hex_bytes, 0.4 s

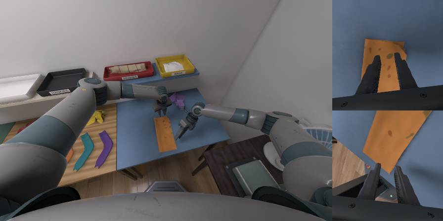R 80 722 330, -41 87 -27, 72 49 49, 31. L -33 711 520, -2 99 14, 88 -4 47, 30. Base. Head 0 52. Camera 807, 0 79 62, 100 0 0

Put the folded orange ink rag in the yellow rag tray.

8888098027827B4652BCD7847947F67AE7E9A65BD5800800800800800
